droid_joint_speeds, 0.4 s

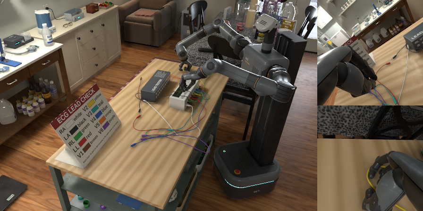R joints 89 101 -123 85 -84 76 -12, 383 -581 3, 27 -13 -95, -95 -21 -24, 11, tips 17 27 107, 26 65 109, 6 44 74, -13 40 67. L joints 85 81 -66 116 85 -51 31, 615 140 292, 16 -11 -98, -84 51 -19, 0, tips 16 -41 122, 24 -52 125, 6 -51 125, -13 -51 121. Torso joints 571. Base. Camera 1094 1442 1129, -20 -80 -57, -97 24 0

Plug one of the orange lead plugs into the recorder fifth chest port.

[-0.12, -0.18, 0.03, -0.42, 0.16, -0.03, -0.27, 0.88, 0.000, 0.000, 0.000, 0.000, 0.003, 0.000, 0.000, 0.000, 0.000, 0.000, 0.000, 0.000, 0.00, 0.00, 0.00, 0.00, 0.00, 0.00, 0.00, 1.00, 0.000, 0.000, 0.000, 0.000, 0.000, 0.000, 0.000, 0.000, 0.000, 0.000, 0.000, 0.000, 0.000, 0.000, 0.000, 0.000]
